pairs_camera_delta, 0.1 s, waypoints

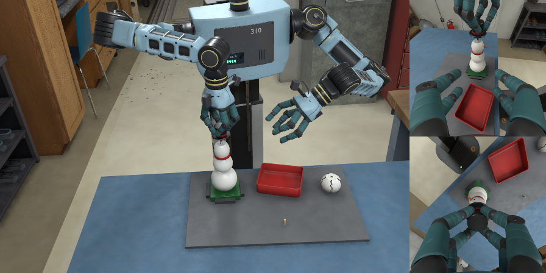R 43 -22 1166, 9 83 55, 75 31 -58, 9, tips 19 -13 130, 19 12 129, -19 7 129, -19 -7 129. L 203 -24 1189, -76 59 27, -12 -54 84, 55, tips 19 36 131, 19 -36 131, -19 -36 131, -19 36 131. Camera 863, -8 -83 -55

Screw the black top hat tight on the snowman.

R: position x=+1 y=+11 z=+7 rotation rx=-0.1 ry=+0.2 rz=+0.4 grip=-9 thumb thumb_x=-1 thumb_y=+15 thumb_z=-7 index index_x=+6 index_y=-25 index_z=-15 middle middle_x=+6 middle_y=-13 middle_z=-7 ring ring_x=+6 ring_y=+14 ring_z=-7 | L: position x=+1 y=+0 z=+0 grip=-1 thumb thumb_x=+0 thumb_y=+0 thumb_z=+0 index index_x=+0 index_y=+0 index_z=+0 ring ring_x=+0 ring_y=+0 ring_z=+0
